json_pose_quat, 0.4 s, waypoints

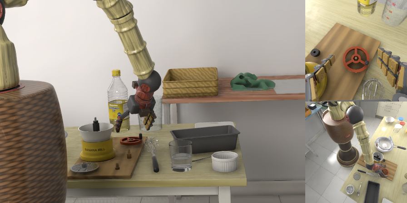R 802 71 89, 38 55 -75, 81 -58 -1, 110. Base. Camera -827 -961 595, 85 49 -21, 49 -87 -6
{"arm": {"position": [0.802, 0.071, 0.089], "rotation": [0.168, -0.832, -0.426, -0.314], "gripper": 0.110}, "base": [0.000, 0.000, 0.000]}

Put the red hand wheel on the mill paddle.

{"arm": {"position": [0.805, 0.078, 0.056], "rotation": [0.161, -0.831, -0.426, -0.318]}}
